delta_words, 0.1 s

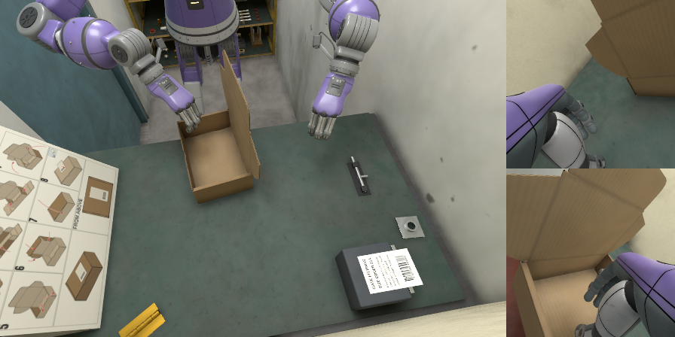R -197 573 520, 4 100 -3, 81 -5 -58, 32, tips 15 23 124, 21 70 125, 4 71 125, -12 71 122. L 150 541 460, -3 100 -4, 42 5 91, 30, tips 15 -25 124, 21 -69 125, 4 -70 126, -12 -70 121. Base. Camera 1557, -2 85 53, 100 3 0

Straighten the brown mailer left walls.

R right 9 down 1 away 20 cw 15 open 1t500500500i500500500m500500500r500500500 L right 0 close 1t500500500i500500500m500500500r500500500 B500500500
